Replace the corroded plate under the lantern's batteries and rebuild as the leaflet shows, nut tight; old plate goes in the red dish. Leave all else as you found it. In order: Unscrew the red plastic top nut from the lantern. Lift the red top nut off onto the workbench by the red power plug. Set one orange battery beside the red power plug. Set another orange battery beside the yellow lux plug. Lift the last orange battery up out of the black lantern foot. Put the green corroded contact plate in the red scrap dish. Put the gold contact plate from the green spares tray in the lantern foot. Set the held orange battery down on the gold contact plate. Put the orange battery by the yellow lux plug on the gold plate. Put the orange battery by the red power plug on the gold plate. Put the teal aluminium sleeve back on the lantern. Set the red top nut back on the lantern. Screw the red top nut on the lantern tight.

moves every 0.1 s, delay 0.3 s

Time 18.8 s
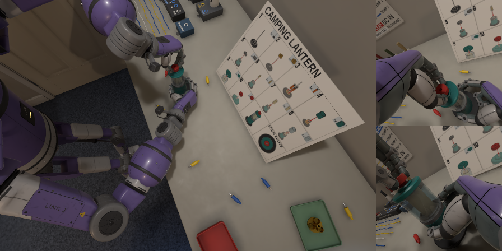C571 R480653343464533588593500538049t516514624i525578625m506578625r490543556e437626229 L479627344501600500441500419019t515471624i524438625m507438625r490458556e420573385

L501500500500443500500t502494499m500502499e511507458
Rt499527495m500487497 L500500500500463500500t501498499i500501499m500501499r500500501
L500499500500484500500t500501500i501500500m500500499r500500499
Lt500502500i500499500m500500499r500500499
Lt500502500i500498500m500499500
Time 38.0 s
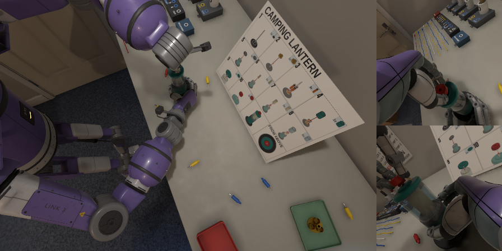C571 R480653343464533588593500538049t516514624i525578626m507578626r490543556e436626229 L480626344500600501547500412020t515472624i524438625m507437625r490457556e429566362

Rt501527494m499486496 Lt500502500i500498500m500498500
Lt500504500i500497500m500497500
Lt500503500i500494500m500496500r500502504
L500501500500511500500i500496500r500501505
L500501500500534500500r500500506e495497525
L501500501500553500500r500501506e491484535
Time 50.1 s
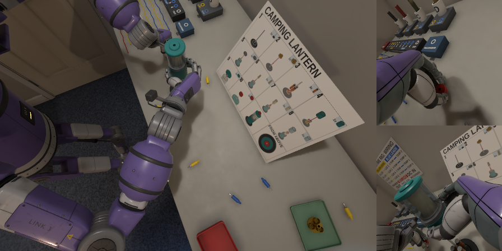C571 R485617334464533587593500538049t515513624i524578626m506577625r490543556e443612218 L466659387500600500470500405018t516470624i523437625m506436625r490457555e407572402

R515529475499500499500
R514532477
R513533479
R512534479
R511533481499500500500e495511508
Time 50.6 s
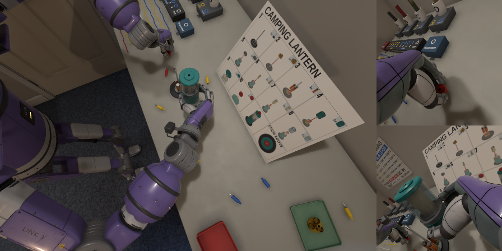C571 R494630318465534587593500538049t515513625i524577626m506577625r490543556e437615213 L466659387500600500470500405018t516470624i523437625m506436625r490457555e407572402

R510530483
R507525489
R503520494
R501511498
hold
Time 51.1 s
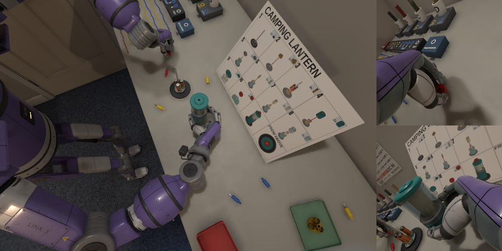C571 R501647307465535587593500538049t515513625i524577626m506577625r490543556e433622217 L466659387500600500470500405018t516470624i523437625m506436625r490457555e407572402

hold
R500500500
hold
L500500500500502500500t499487496m500508497
R500500500501500500500 L500500500500505500500
R500503500 L500500500500508500500
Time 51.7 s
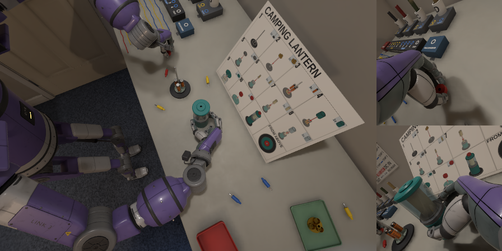C571 R502653306465535587593500538049t515513625i524577626m506577625r490543556e432624220 L466659387500600500470500405018t516470624i523437625m506436625r490457555e407572402

R500506500 L500500500500510500500
R500505500 L500500500500509500500
R500505500t502521496i499490498m500491498 L500501499500507500500
R500503500500499500500t501507500i500497500m500497500 L500503499
R500501500t500499500i500501500m500501500 L500506500
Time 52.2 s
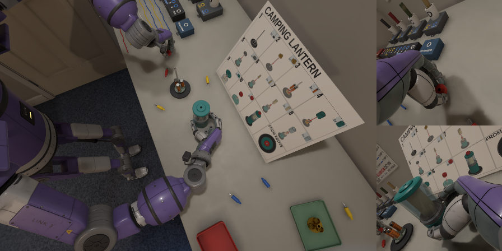C571 R502654306465535587593500538049t515513625i524577626m506577625r490543556e432625221 L466659387500600501458500409018t515470624i523438625m506436625r490457555e405572404

Rt500499500i500501500m500501500 L500507501
Rt500499500i500502500m500502500 L500506500t501490498i499505499m500506498
Rt500498500i500502500m500502500 L500503500t500497499i500502499m500502499
Rt500495500i500506500m500506500r500499502 Lt500501500i500499500m500499500
Rt500491500i500510500m500510500r500499505 Li500498500m500498500
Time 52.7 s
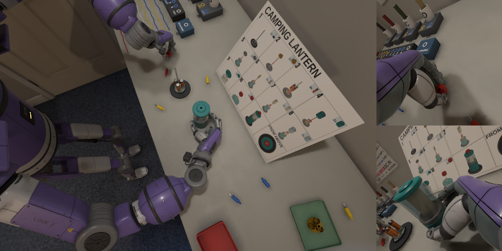C571 R502655306464535587592500539053t515511625i524579626m506579626r490543556e432626222 L466662387500600501454500411018t515470624i523438625m506436625r490457555e405573404

Rt500491500i500511500m500511500r500498507 Lt500501500i500497500m500498500
Rt500494500r500498506 Lt500502500i500497500m500498500
Rt500498500r500499505 Lt500505500i500495500m500495500r500501502
Rr500500504 Lt500505500i500495500r500501505
R501500498 L500499500r500502508
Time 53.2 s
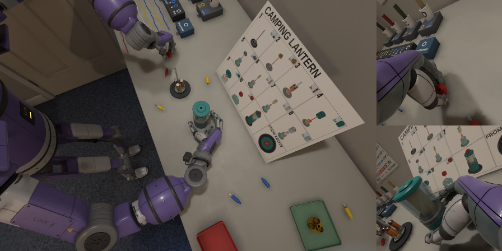C571 R502655306464535587592500539074t515502625i524591626m506590626r490541561e432626222 L466662387500600501454500411023t515472624i524435625m507433625r490457555e405573404

R505500489r500500501 L500494500i500497500r500502506e500493500
R509500479 L500487500r500501505
R512497472 L500483500r500500503
R512494472 L500485500
R507484483 L500490500
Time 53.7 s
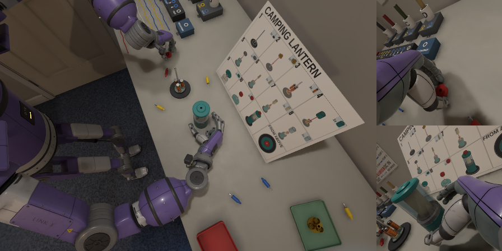C571 R503655303464535587592500538076t515501625i524592626m506592626r490541566e432626222 L466660387500600501454500411033t515477624i524429625m507429625r490460563e405572404

R502478494 Lr500500501
R500484499
hold
hold
hold
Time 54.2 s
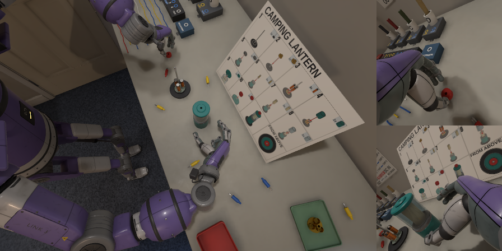C571 R507648294464535587592500538076t515501625i524592626m506592626r490540566e434622218 L466655387500600501454500411034t515477624i524429625m507429625r490459566e404569405

Li500500501
Lt500504501i499495502m499504498
Lt500515502i497484502m498517487
Lt500526501i494474500m499526469
Lt500530498i493473497m500523460
Lt500522497i494481496m501511467
Lt501512497m501502480
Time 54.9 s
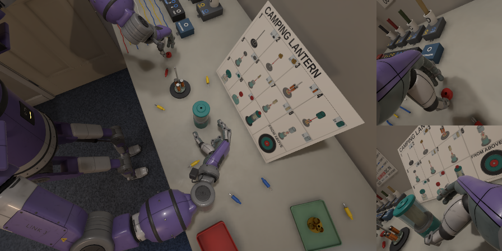C571 R507648294464535587592500539076t515501625i524592626m506592626r490540566e434621217 L466655387500600501454500411038t514481625i523423627m505434622r490459566e404569405

Lm501501491
Li500499500m500500495
hold
Ri499501500m500497499
Rt500496500i497506500m499479493
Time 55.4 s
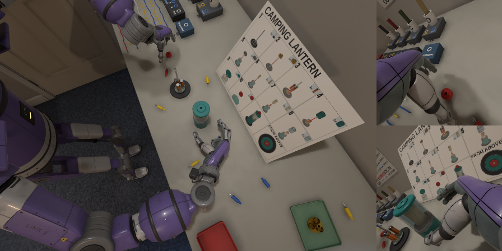C571 R507648294464535587592500539076t515501625i524592626m506592626r490540566e434621217 L466655387500600501454500411072t515512623i515395623m506456577r490459566e404569405

Rt500491499i494510499m499461477
Rt500488499i493511498m500458461
Ri494507498m501472460
Rt500495499
hold
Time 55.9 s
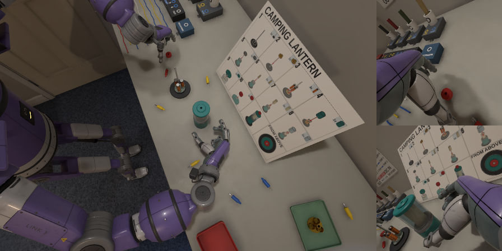C571 R507648294464535587592500539071t515495624i520600625m505562612r490540566e434621217 L466655387500600501454500411072t515512623i515394624m506456574r490459566e404569405

Rm500499494
Rm500500496
hold
hold
R499499500496501499500t500505501i500495501 L503497490499503498500t500488502i500510502
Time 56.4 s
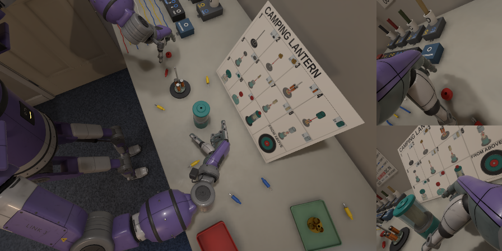C571 R507648294464535587592500539071t515488623i515605624m506543576r490540566e434621217 L466655387500600501454500411072t515512623i515394624m506456574r490459566e404569405

R498498499492502498500t500511502i500490502e500489485 L505494479498506497500t500483502i500516502
R497497499489504496500t500511501i500488501 L508491467497510496500t500483501i500516501e507494494
R497497499486505495500t500513500i500486500 L509489460496512495500t500488500i500511500e509493492
R496496499484506495500t500510500i500489500 L511487456496514494500t500488500i500511500e509495491
R496496499484506496500t500511500i500488500 L510488456495514495500t500486500i500512500e509497491
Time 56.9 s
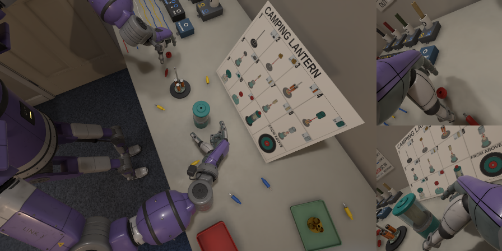C571 R506648294466542584593501537061t515495625i515598625m506543575r490540566e434619214 L468654381503600499449500414054t515500625i515407626m506456574r490459566e404569405

R495496499484505496500t500513500i500487500 L511487455495514495500t500486500i500511500e510497490
R495497499484505496500t500512500i500488500 L510488457495513495500t500490500i500512500e509498491
R496496499483505496500t500510500i500488500 L509489464496511496500t500492500i500512500e508498491
R496497500483506496500t500509500i500489500 L507492474497509497500t500499500i500502500e506499493
R496497500483506496500t500509500i500495500 L504496485498505498500t501490498i501512497m500500499r500500499
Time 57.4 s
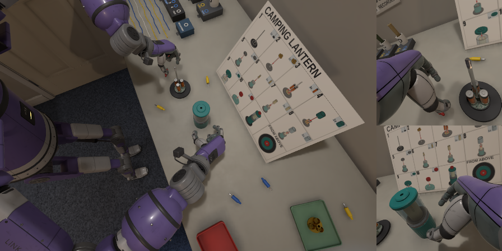C571 R504647293479567571596502527033t515513625i515578625m506543575r490540566e435606204 L473647357511599489429500430026t515481624i515424626m506456574r490459566e409566400

R497498500483506496500t500506500i500498500 Lt500499500i500503500m501500500r500501500
R497496500483506496500t501509498i501488497m500500499r500500499 L500499500t499497500i499503500
R496498501483506497500t500501500i500497500r500500501 Lt500493499i500506499m500500499r500500499
R497498501483505497500t500506499i500495499r500500501 Lt502477493i503522492m500500497r500500497
R497498501484505497500t501516496i502488496m500500498r500500498 Lt500498500i500502500m499500500r500499500
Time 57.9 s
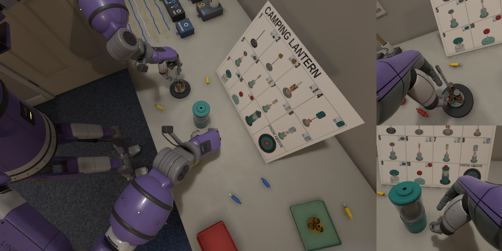C571 R503646292491587549599502515015t515525625i515568625m506543575r490540566e438601203 L476644348513598484422500437012t516473624i516436625m506457574r490460566e412566397

R497498500486504498500t500501500i500499500m500500501r500499500e511501513 Lt499506502i499492502r500500501
R497499500490503499500i499506501r500499500 Lm500500502r500500502
R499499500494502499500t499491502i498511503r500500501
hold
Lt500501500
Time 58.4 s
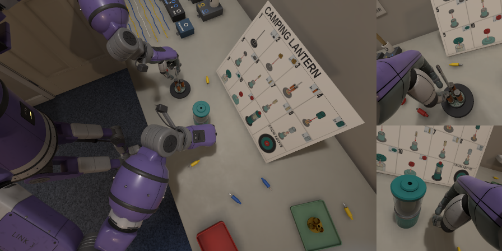C571 R501646291499597524600500506000t516536623i517557623m506543573r490540565e442603209 L476644348513598484422500437006t515468624i516439625m506456574r490460565e412566397

hold
L500501500
L501506498
L501512497
L501514497
L501514497t500497500i500501500
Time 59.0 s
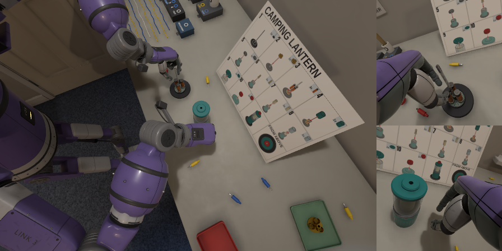C571 R501646291499598521600500505010t515529624i515565625m506543575r490540566e444604211 L476644348513598484422500437011t515471624i515435625m506456574r490460566e412566397

L501509498t500494500i500504500
hold
Lt500495500i500504500
L500501500t500495500i500504500
Lt500497500i500504500
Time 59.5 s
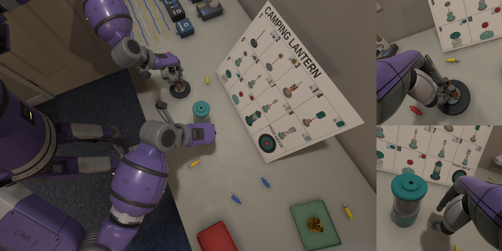C571 R501646291499598521600500505010t515529624i515565625m506543575r490540566e444604211 L477650346513598484422500437006t515468625i515437625m506456574r490460566e413570395

Lt500496499i500504499
Lt501491497i501508497m500500497r500500498
Lt501487495i502512495r500500497
Li502511496m500500497
R498499500 L500499500t501486495i502512496m500500497r500500497
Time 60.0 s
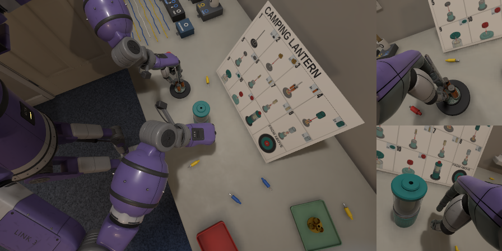C571 R501646291499598521600500505010t515529624i515565625m506543575r490540566e444604211 L477651346513598484422500437002t515465625i515440626m506456574r490460566e413570395

R490493499 L500496500m500500497r500500497
R481486498 L500493500t502487496m500500497
R469479501 L500489500m500500497r500500497e500490499
R460474505 L499487501
R458476514500499501500 L494488504m500500497r500499497
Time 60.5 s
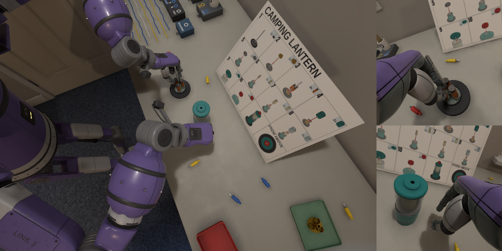C571 R499644291500598521600499505010t515529624i515565625m506543575r490540566e443603210 L477650346513598484422500437000t514464624i516440625m507456569r490460561e413570395

R459480524 L487492510
R463486536 L476498519500498500500m500500497r500499498
R468492543e521519547 L465505527500497500500e475500525
R475498548 L459509530500497500500e470503526
R482502551500499500500 L461510528501497500500m500499499r500499499e469503526
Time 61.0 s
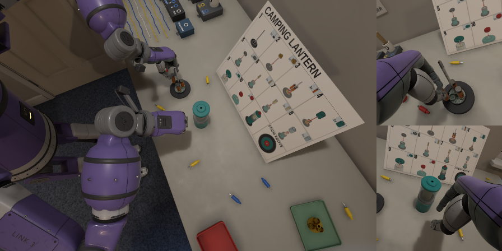C571 R478632298499598521600499505010t515529624i515565625m506543575r490540566e444602211 L473644349514598484422500437000t515464624i516440625m507456565r490459557e411566398

R491509551 L471512521500498500500e477508516
R500515550500499500500 L482515513500498500500e486509510
R513520545 L492510506
R521524538500499500500 L498504501
R523523529
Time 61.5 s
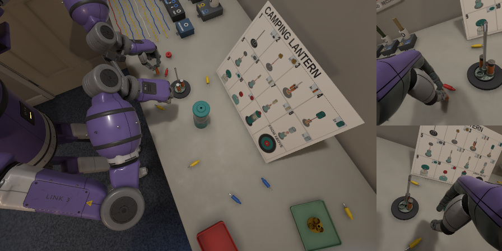C571 R469634323499598521600500506010t515529624i515565625m506543575r490540566e453612238 L455649362515598485426501433001t515464624i516440625m507455563r490458556e397568410

R520517518
R513510509
hold
hold
hold
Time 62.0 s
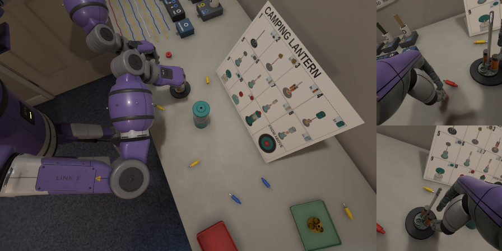C571 R478644339498598520600500507010t515529624i515565625m506543575r490540566e453615254 L454651363515598485426501432001t515464624i516440625m507455563r490458556e395569411

hold
R500506502
R500512503 Lt504487496r500499500
R500515503 L500500499501500500500
R500513503t500502500i500498500 L499500498502500499500
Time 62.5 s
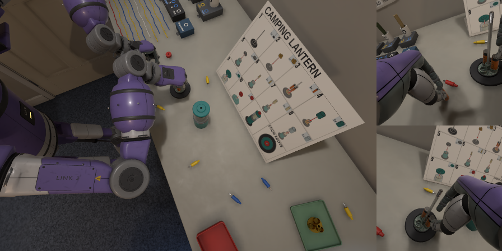C571 R479644339499598521600500507010t515529624i515565625m506543575r490540566e453615254 L454651363515598485426501432001t515464624i516440625m507455563r490458556e395569411

R499509502t500504500i500495500 L499503498
R499504501 L500506500
R500501500t500504500i501495500 L500506501t501488496
Rt500503500i501495500 L500505500t500491497i501510497e499507501
Rt500503500i501495500e502497499 L500503500t500497499i500503499e499507501
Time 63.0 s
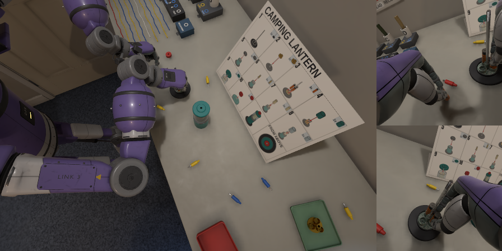C571 R479650341498598521600500507007t515531624i515562625m506543575r490540566e451618254 L453652363516598487426503433001t516464624i516440625m507455563r490457556e396570411

Rt500501500i500497499 L500502500t500501500i500499500
Rt501506498i501493497m500500498r500500499 Lt501501500i500499500
R500501500t501512496i501489495m500500497r500500497 Lt501502500i500498500
Rt501513496i502489496 Lt501502500i500498500
Rt501513496i502489496m500500497r500500497 Lt500504500i500496500
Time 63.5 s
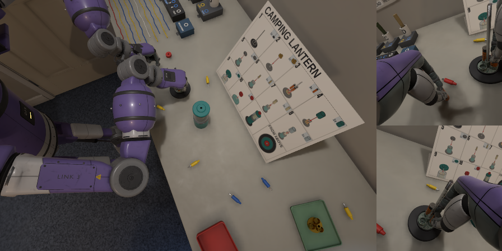C571 R479650341499598521600500507003t515532625i516559626m506543575r490540566e452617254 L454654363516598487426503432003t516465624i515439625m507455563r490457556e396573411

R500497500m500500497r500500497 Lt500505500m500500502r500501502
R500494500m500500497 L500498500t499504500i500499500m500502504r500501505
R500489500m500500497r500500497 L498489501m500502508r500501505
R499486499 L498480502t499501500i499500500m500501506r500501505
R497487493m500500497r500501497 L503479500500505500500r500501505
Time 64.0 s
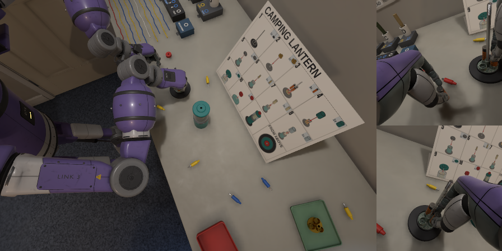C571 R479650341499598521600500507002t515534624i516558625m506544570r490540561e452617254 L454654363516598487426503432010t516470624i516435625m507455564r490457557e396573411

R495491483 L510482496500511500500m499500502r500501504
R492499467500501500500m500500497r500501498 L515486492500516501500m499500502r500501503e499484500
R489505454500502500500 L518489490500518501500e502483498
R486509448500502499500m500500497r500501499 L519490489500518500500m500500502
R486509450e486495448 L520489489500519500500m500500502
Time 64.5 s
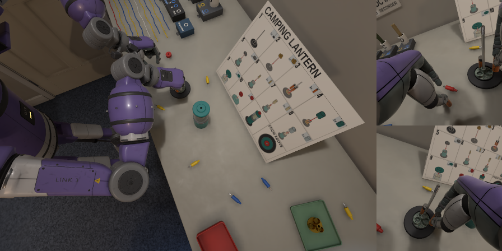C571 R477644336499598521600500507002t515534624i516558625m506544566r490541557e452616252 L456645362514598486420503441011t515471624i515435625m506457571r490459565e393568413

R489513462499501500500e487494460 L520490490499519500500
R494514477t502512496m500501499r500501499e490497475 L520490491499519501500m500499501
R497511490 L519491491500519501500m500499501
L520490490500519500500e508492493
L520490489499519500500e507495494
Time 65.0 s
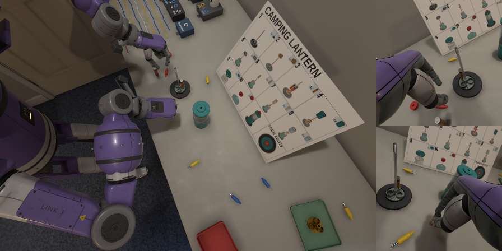C571 R471649313501598521600498504002t515534624i516558625m507544563r490542556e446615228 L466640356508598482404502471011t515471624i515434625m506457573r490460566e395560411

L519491490499519500500e509498493
L518493491500519500500e510498492
L515497492500518500500e511502492
L515498493500519500500e510506493
L512504494500519501500
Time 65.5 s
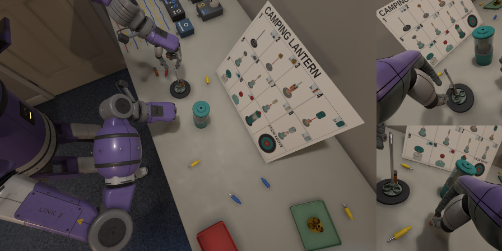C571 R471652311500598520600499504002t516534624i516558625m507545563r490543555e445615225 L475635351500598480400501506011t515471624i515434625m506456574r490460566e399556407

L510507495500519500500
L508511496500519500500
L506514497500519500500
L504516497500518500500
L502516498499516500500
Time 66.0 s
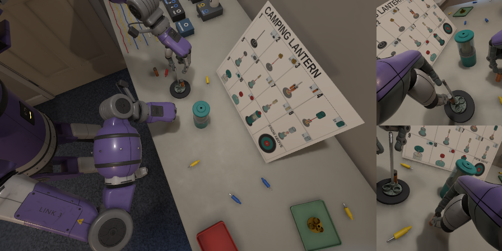C571 R471651311500598520600499504002t516534624i516558625m507545563r490543555e445615225 L482636347492598481408500539011t515471624i515434625m506456574r490460566e405561403

L500513499499512500500
L499508500500507500500
L500503500
hold
hold
